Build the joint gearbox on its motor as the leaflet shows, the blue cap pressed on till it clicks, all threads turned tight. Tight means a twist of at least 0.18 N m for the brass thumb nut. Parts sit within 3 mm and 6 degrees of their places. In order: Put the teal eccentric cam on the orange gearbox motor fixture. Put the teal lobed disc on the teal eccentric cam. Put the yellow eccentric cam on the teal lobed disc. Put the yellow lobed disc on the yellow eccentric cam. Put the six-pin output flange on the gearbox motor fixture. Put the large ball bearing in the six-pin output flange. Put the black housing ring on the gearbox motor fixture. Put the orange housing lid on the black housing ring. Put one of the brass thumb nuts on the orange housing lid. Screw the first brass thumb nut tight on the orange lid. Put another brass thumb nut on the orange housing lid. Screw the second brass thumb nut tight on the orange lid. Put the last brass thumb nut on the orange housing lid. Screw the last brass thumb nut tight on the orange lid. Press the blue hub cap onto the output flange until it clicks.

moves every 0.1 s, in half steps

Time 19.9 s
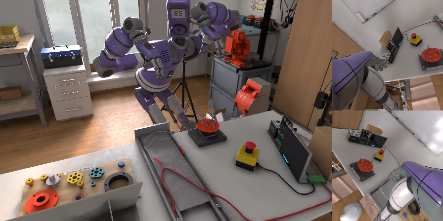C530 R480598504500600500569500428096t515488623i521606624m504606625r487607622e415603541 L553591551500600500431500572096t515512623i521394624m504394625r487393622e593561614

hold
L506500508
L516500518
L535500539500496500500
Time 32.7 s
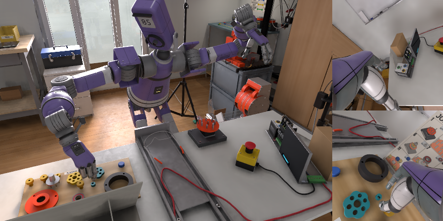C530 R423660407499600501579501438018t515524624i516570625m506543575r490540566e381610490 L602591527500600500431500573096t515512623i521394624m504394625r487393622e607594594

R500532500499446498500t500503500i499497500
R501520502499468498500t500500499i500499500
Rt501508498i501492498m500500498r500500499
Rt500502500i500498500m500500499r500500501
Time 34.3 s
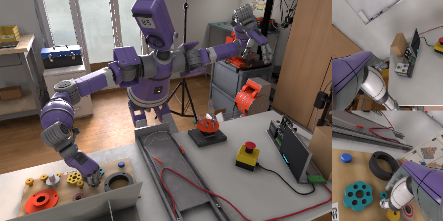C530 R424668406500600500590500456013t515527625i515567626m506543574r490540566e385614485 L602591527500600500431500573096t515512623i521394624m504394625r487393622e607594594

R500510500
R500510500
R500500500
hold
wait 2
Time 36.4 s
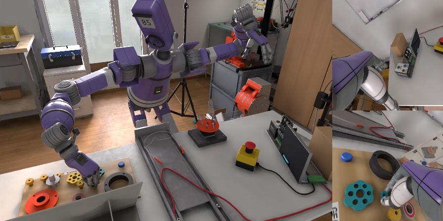C530 R424669406500600500590500456005t515532625i515560626m507544569r490540561e385614485 L602591527500600500431500573096t515512623i521394624m504394625r487393622e607594594

R500470500m500500499r500501499
R501438502
R505408504
R517388509
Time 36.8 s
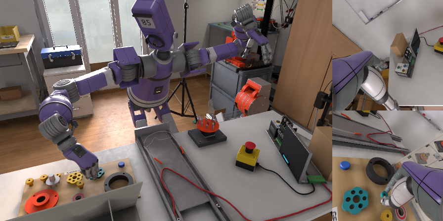C530 R425657406500600500590500456005t515532625i515560626m507544569r490541561e385612485 L602591527500600500431500573096t515512623i521394624m504394625r487393622e607594594

R534382521500504500500
R561404539501516502500
R584438554501528502500
R602468563500540500500
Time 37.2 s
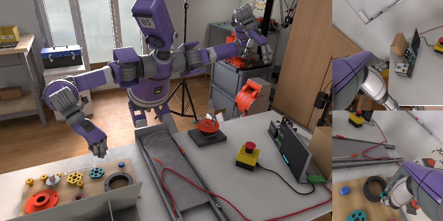C530 R436638413499600500585501447005t515532625i515560626m507544569r490541561e383607487 L602591527500600500431500573096t515512623i521394624m504394625r487393622e607594594

R608488568500548500500
R612500573500554497500
R615502573500558497500e524498472
R609502570502560499500e544498449
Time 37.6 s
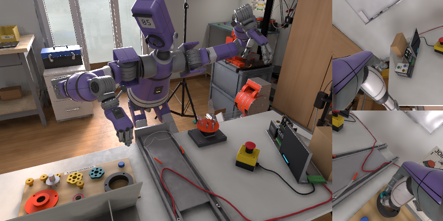C530 R459637428499600500559501419005t515532625i515560626m507544569r490541561e384607486 L602591527500600500431500573096t515512623i521394624m504394625r487393622e607594594

R609500570500564497500
R609500570500568497500
R612498570502570499500
R612500570502570499500e671478411
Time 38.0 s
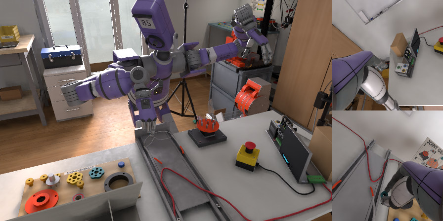C530 R482636442500600500516500401005t515532625i515560626m507544569r490541561e404608469 L602591527500600500431500572096t515512623i521394624m504394625r487393622e607594594

R612502570500570500500e678440433
R613500572501568502500e686402460
R613500572501566502500e685388491
R609500570500564500500e677404517
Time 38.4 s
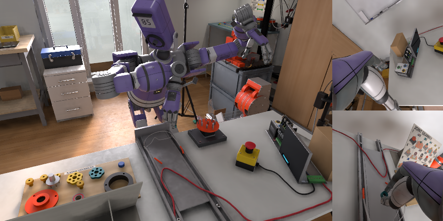C530 R505637457500600500469500405005t515532625i515560626m507544569r490541561e441591460 L602591527500600500431500572096t515512623i521394624m504394625r487393622e607594594

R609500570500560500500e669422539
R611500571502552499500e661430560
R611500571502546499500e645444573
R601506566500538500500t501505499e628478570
